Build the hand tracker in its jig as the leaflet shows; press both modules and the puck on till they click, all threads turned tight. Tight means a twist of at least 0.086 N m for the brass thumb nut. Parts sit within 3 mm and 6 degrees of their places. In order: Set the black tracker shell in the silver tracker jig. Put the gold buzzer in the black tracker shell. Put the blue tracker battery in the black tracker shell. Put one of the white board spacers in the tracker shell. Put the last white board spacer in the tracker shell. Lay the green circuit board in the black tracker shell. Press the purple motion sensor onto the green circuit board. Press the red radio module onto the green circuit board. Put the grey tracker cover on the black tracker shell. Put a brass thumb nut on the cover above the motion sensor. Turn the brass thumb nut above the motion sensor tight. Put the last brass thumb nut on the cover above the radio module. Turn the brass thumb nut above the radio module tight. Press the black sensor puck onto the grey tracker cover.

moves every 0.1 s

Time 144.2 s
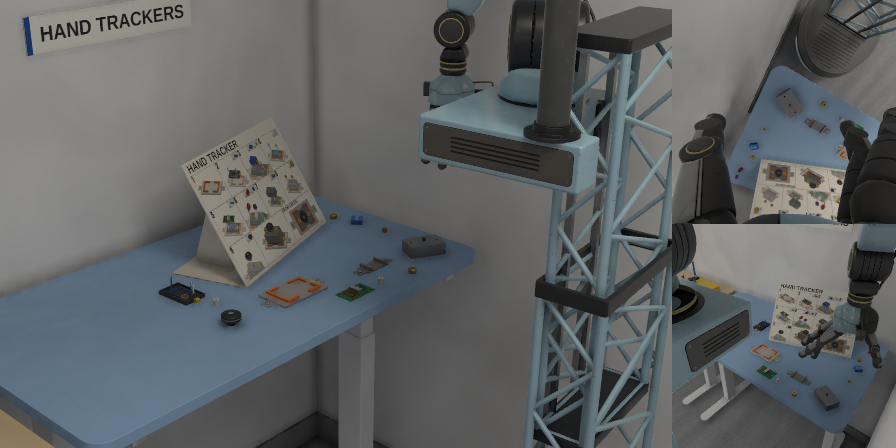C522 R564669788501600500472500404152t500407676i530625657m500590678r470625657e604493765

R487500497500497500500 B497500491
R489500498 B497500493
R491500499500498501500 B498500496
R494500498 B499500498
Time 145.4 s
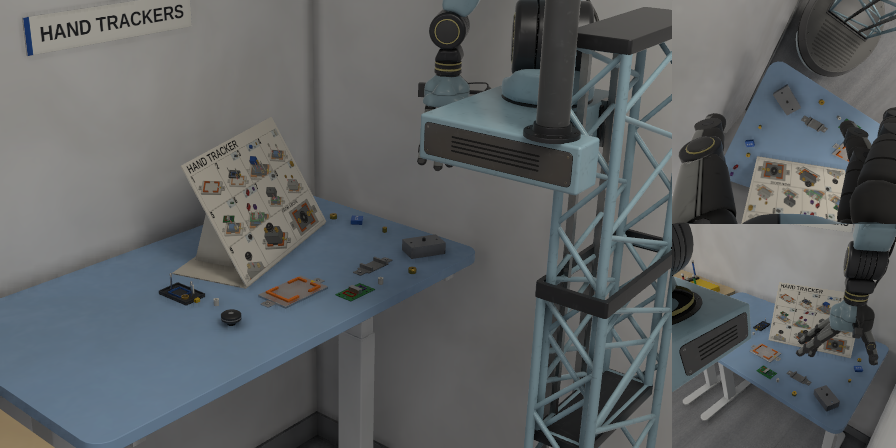C522 R561670787500600500475500403152t500407676i530625657m500590678r470625657e603494765

R500513500e500513500
R500520500e499520501
R500525500e496523503
R500525500e496523502
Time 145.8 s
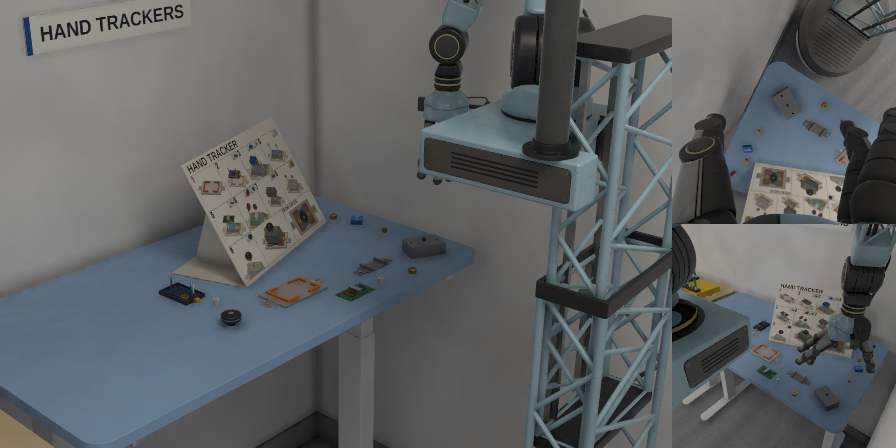C522 R561679787500600500475500403152t500407676i530625657m500590678r470625657e602501766

R500521500e499521500
R500519500e501520499
R500520499e500521500
R500521500e499521500
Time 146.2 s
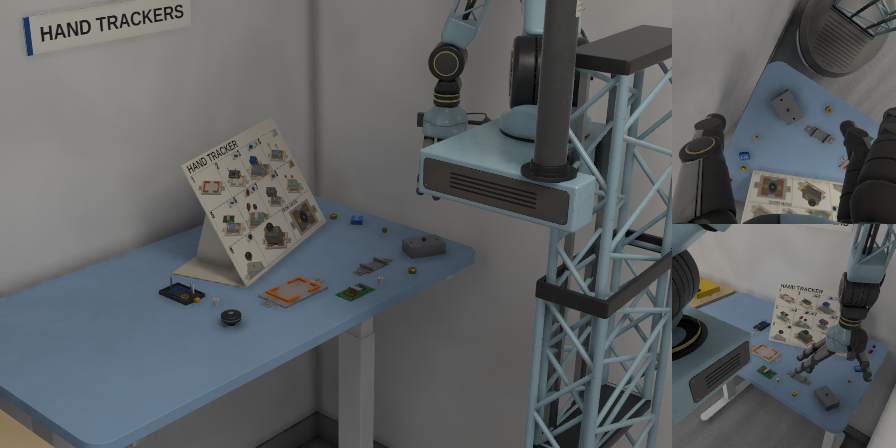C522 R561688787500600500475500403152t500407676i530625657m500590678r470625657e601510767

R500520500e500520499
R500520500e501521499
R500518500e503520498
R500513500e505515496
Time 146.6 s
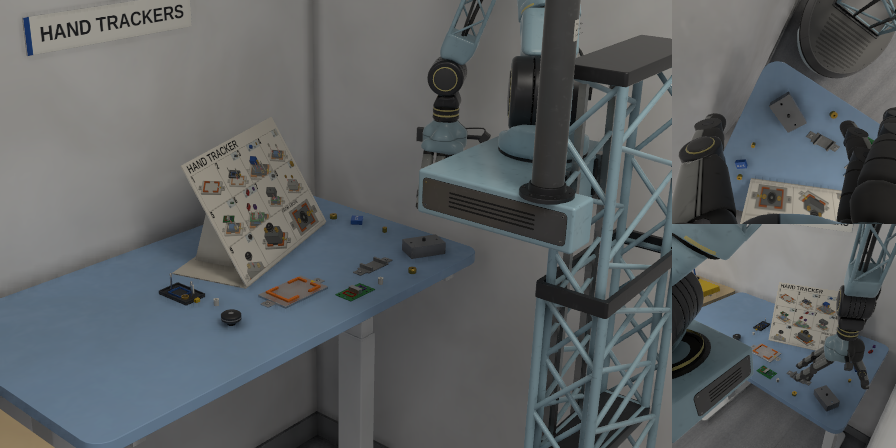C522 R561696787500600500475500403152t500407676i530625657m500590678r470625657e602519766

hold
hold
hold
hold
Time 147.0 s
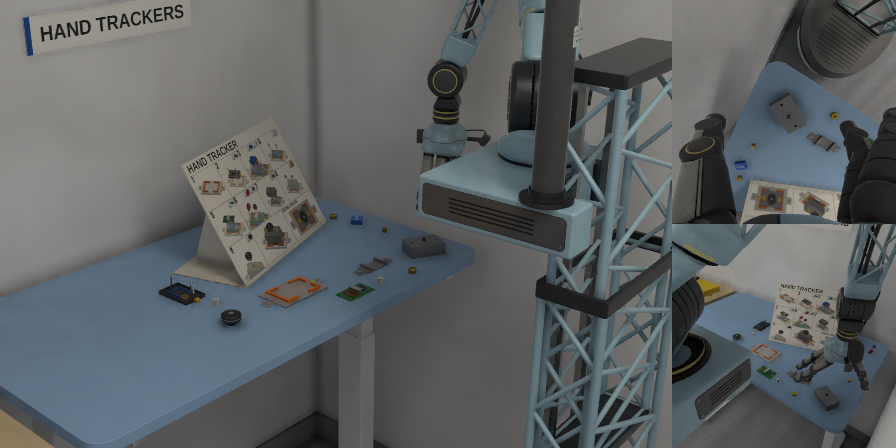C522 R561697787500600500475500403152t500407676i530625657m500590678r470625657e603521765

hold
R499495499t500502500m500498500
R497489498t500505500m500495500
R488487493501500502500t500509500m500492500
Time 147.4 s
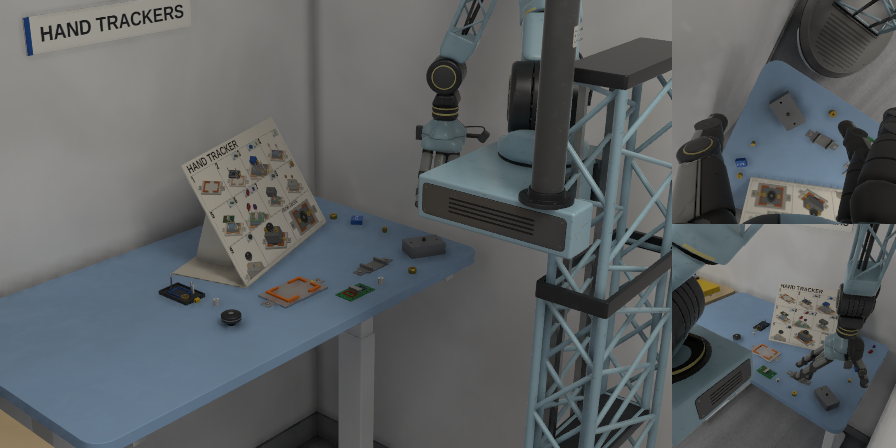C522 R560694786500600500475500403152t500411676i530625657m500586679r470625657e603519764

R476489486502501505500t500510500m500490500
R466493480502503507500t500510499m500490499
R461496475501504508500t500509499m500489499
R462498476501503507500t500507500m500490500e469493491
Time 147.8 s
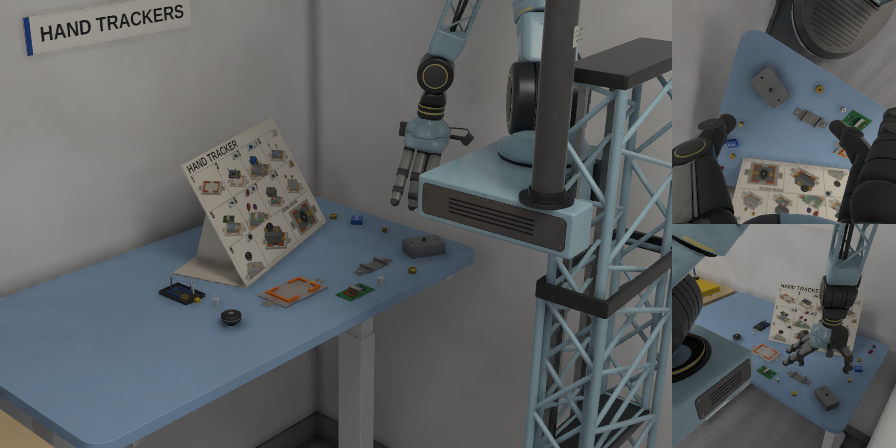C522 R545691777490599503471500404127t500423676i530625657m500573678r470625657e594515759

R466500477500503506500t500506500m500489500
R468501478499503505500t500506500m500489500
R470502478498503504500t500507500m500488500
R470502478498503503500t500508500m500489500
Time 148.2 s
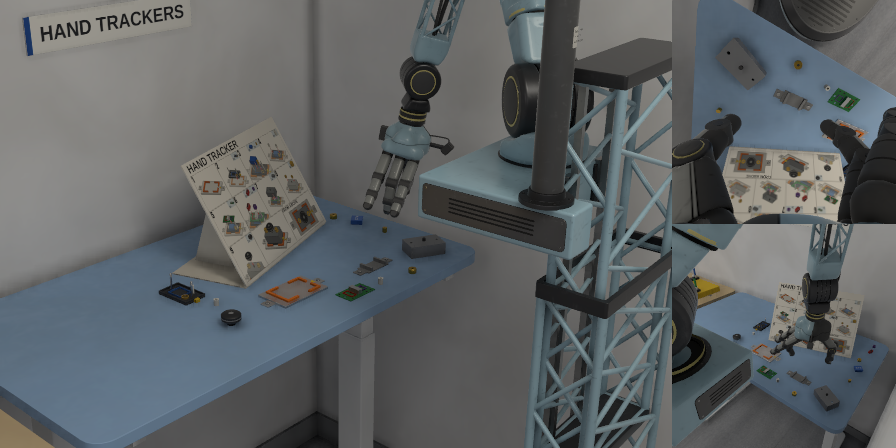C522 R531691768484599503466497406107t500430676i530625657m500560678r470625657e579513755

R468502477498503503500t500508500m500488500
R464503475498503502500t500509500m500488500
R461504473497503502500t500509500m500488495
R460504472496504502500t500509500m500488490
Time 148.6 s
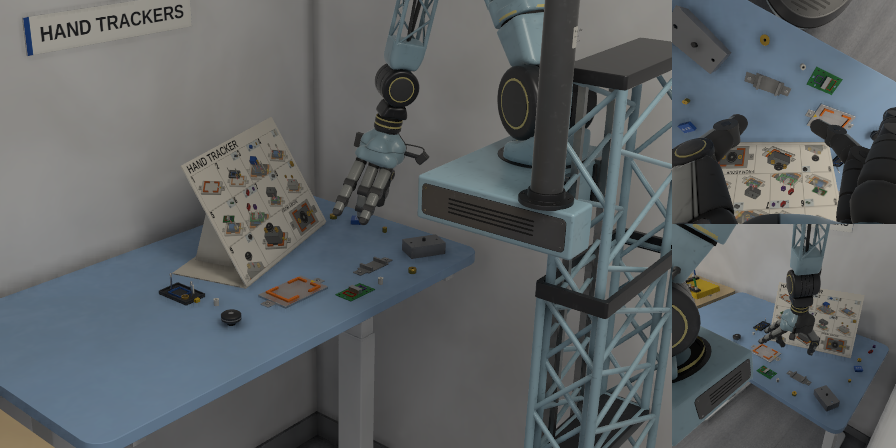C522 R515693757481598500462492408083t500439676i530625657m500545676r470625657e562513749

R460504472496504502500t500509500m500493491
R459505471496504502500t500510500m500496493
R458506470496504503500t500509499m500496493
R458506472496504503500t500510495m500497494
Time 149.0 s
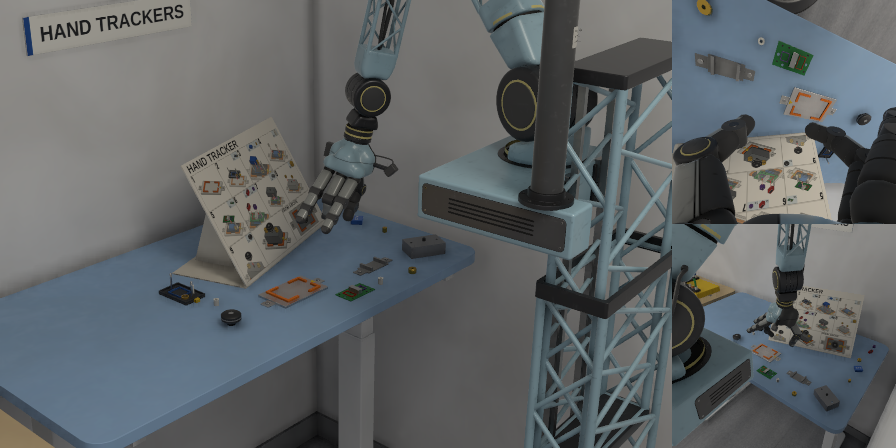C522 R498695744478597496456486411065t500449676i530625657m500537665r470625657e548516745

R458506472495503503500t500510490
R457506473495503504500t500511486
R457507475495504504500t500505493
R457507475494504504500t500503494
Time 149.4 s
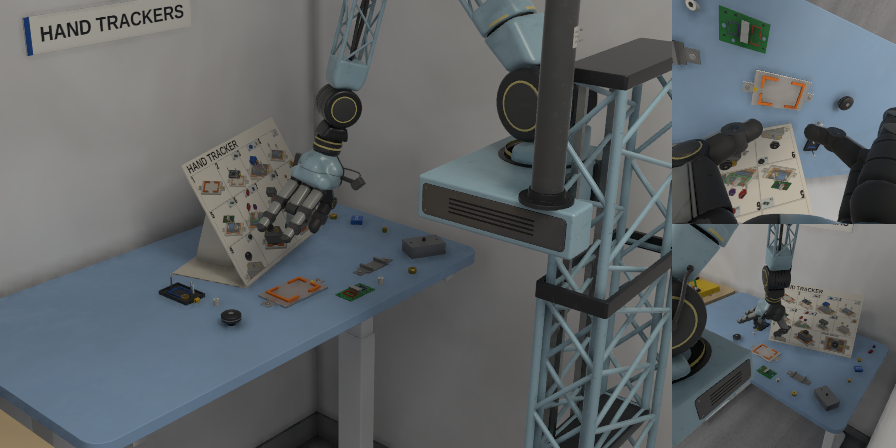C522 R479698732473596490452478415052t500460664i530625657m500536662r470625657e537521744

R456507476494504504500t500501497
R456508479494503504500t500502502i500498502m500493498r500498502
R454509479495503502500t500497503i500499500m500500501r500499500
R453509481497504499500t500500499m500500501
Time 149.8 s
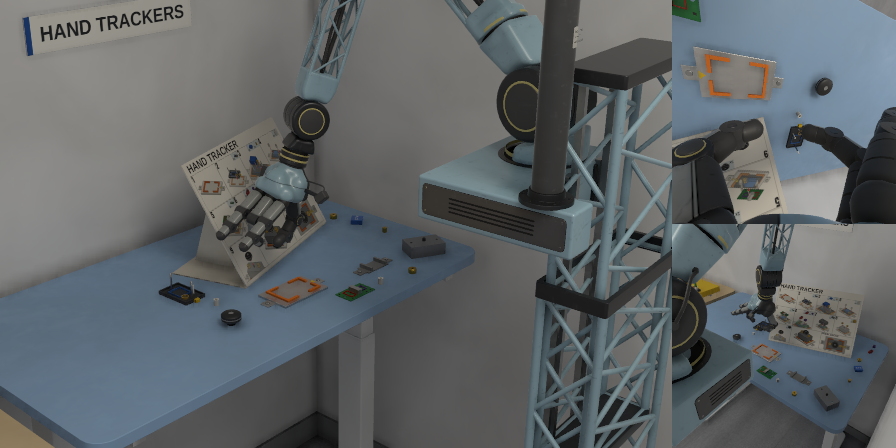C522 R460701723470594484448470420049t500461664i530623659m500533662r470623659e528529747

R452509484499503495500i500501499m500503501r500501499
R450509486501503492500i500505496r500505496
R449510492503503490500t500500498i500505496r500505496
R449511496505503489500t500500499
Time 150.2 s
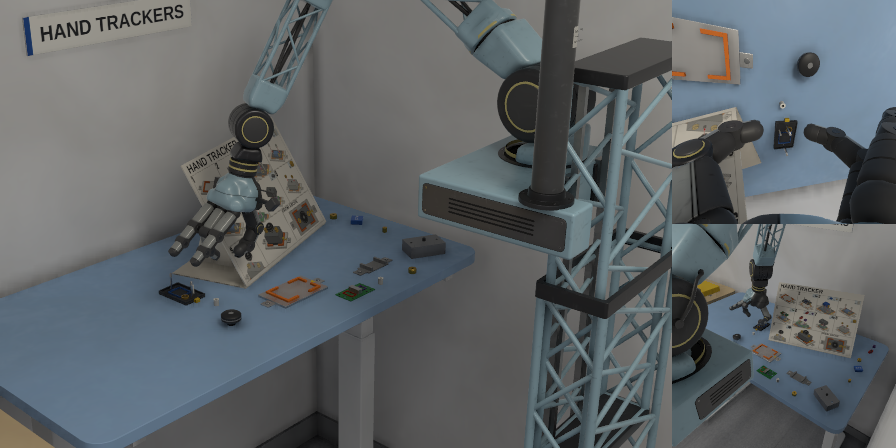C522 R438706718482597488441479422050t500462661i530625657m500536663r470625657e515540745

R449513502506503488500
R450514509507502489500
R456514516506501491500e470538493
R465513521504500495500
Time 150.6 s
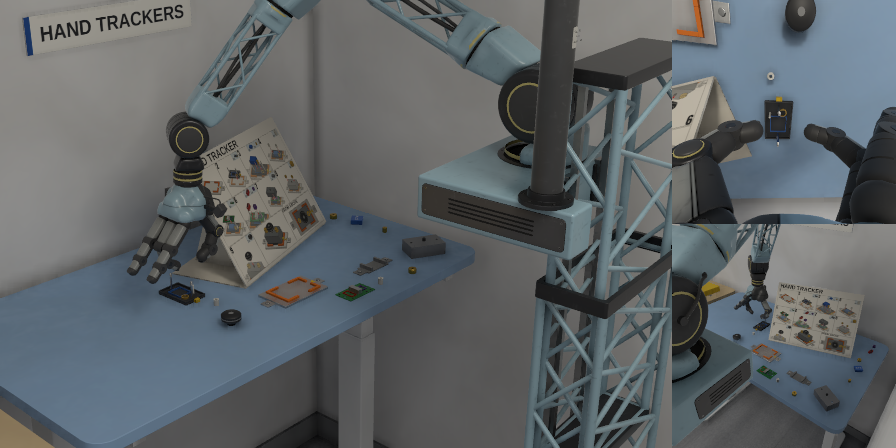C522 R419712722497600496437495423051t500462660i530623658m500536663r470623658e500555740

R477514521502500498500
R489515512
R497514503
R501510500
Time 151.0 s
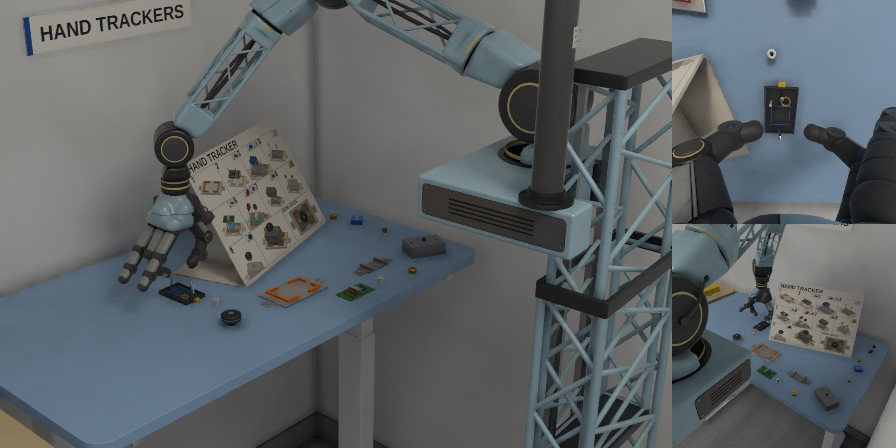C522 R414718726498600497437497422051t500462660i530623658m500536663r470623658e496565741

R501505500
hold
hold
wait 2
R500500501
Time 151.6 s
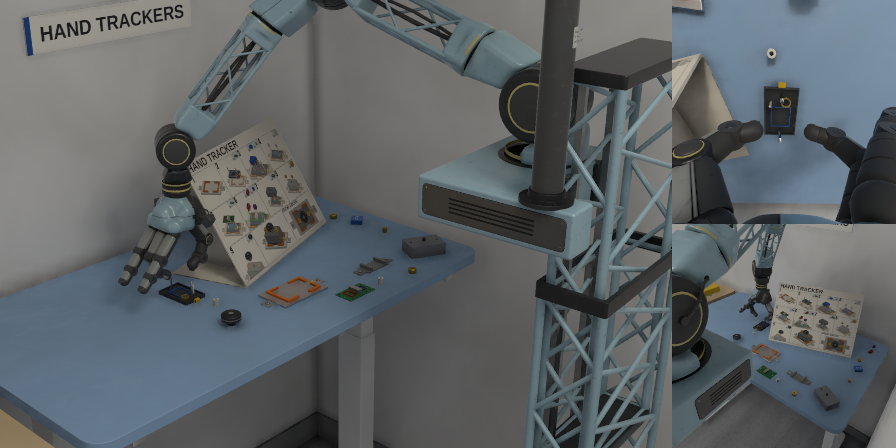C522 R415719726498600497437496422051t500462660i530623658m500536663r470623658e495565741

hold
hold
hold
R500507501
R501515502
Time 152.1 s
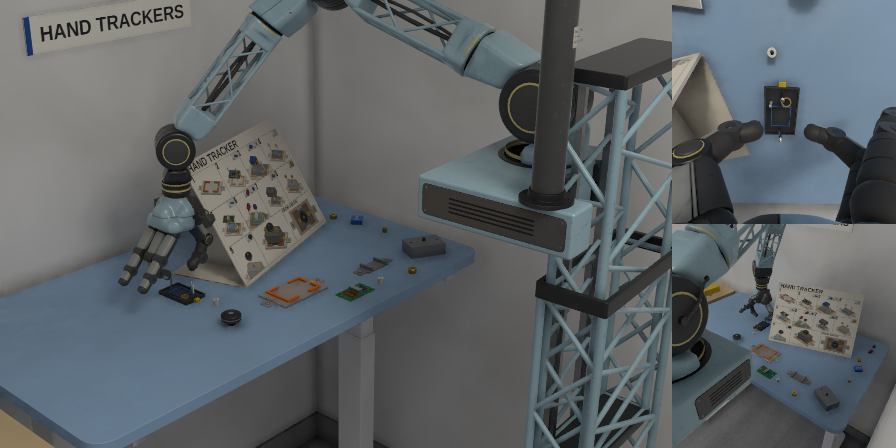C522 R414720727498600497437496422051t500462660i530623658m500536663r470623658e495566741

R501521502
R500521502
R500518501
R500514500
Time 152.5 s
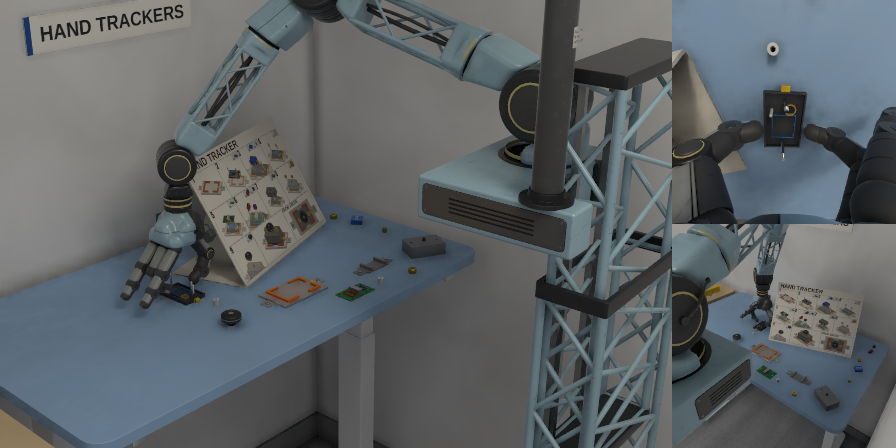C522 R415728727498600497437496422051t500462660i530623658m500536663r470623658e493572741

R500509500
R500506500
hold
hold
